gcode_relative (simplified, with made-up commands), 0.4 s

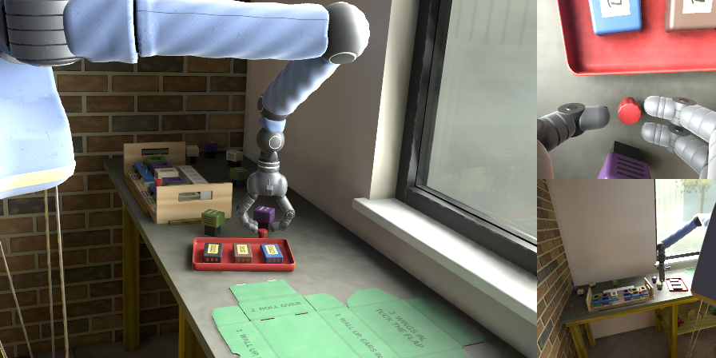R 710 -228 893, -1 1 -100, -69 72 1, 33, tips 0 -29 158, 15 27 160, -15 27 160. Base. Camera -478 -1319 1518, 71 65 -28, 69 -72 6

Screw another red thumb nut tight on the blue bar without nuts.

G91 G1 X0.2 Y-0.1 Z-14.2 A0.0 B0.0 C0.0 S33.9
